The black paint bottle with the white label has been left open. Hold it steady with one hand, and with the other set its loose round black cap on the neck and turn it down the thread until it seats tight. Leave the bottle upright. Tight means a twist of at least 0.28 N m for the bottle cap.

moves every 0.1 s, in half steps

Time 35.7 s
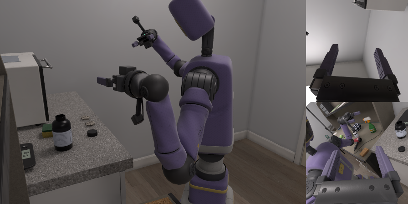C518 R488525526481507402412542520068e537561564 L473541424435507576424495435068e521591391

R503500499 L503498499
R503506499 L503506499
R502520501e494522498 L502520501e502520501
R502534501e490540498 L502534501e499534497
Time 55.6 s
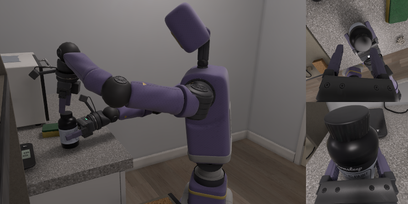C518 R424596447423517439438500578059e506589512 L429572446477597510497489599050e481547411

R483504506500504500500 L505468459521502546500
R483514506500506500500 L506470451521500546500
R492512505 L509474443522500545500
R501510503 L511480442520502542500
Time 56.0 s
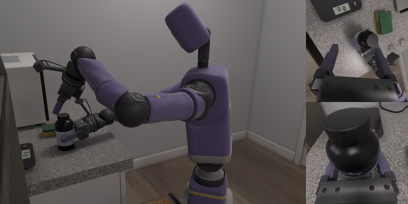C518 R420599448421517441440500580061e505587508 L430566434445580524504473596068e492552391

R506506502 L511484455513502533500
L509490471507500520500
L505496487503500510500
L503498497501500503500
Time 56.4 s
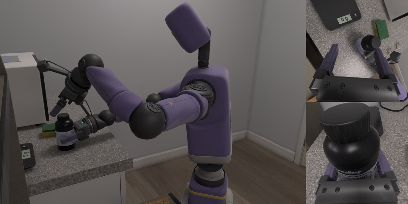C518 R420600448421517441440500580061e505587508 L431565428435570529509469595068e502555383

hold
hold
hold
R506496500500500500460
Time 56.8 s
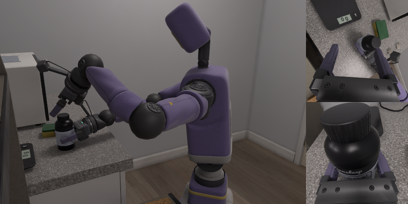C518 R420600448421517441440500580059e505587508 L431565428435571529508469595068e502555383

R506496500500500500490 L499496502
R508496501500500500490
R508496501500500500490
hold
hold
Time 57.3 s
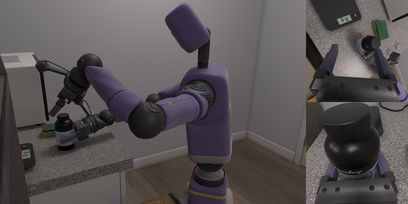C518 R420600448421517441441500580059e505587508 L431564428435571529508469595068e501555383

hold
hold
R507498503499500502510
hold
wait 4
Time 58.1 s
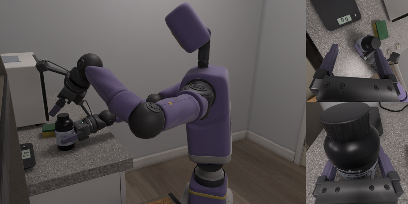C518 R420600448421516441441500580068e505587508 L431564428435571529508469595068e501555383

R508496501
R511496504
R520496510501500498500
R530494518
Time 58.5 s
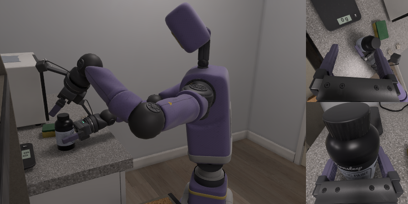C518 R422600449421517441441500580068e506589510 L431564428435571529508469595068e501555383

R538492525505500493500
R544490530509500486500
R549484534514500480500
R549478534517500477500
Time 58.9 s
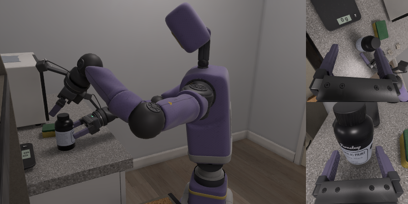C518 R430597455423528443441500581068e509592520 L431564428435571529508469595068e501555383

R549472534518500475500
R548466531518500475500
R541464526517500479500
R527468519512498485500
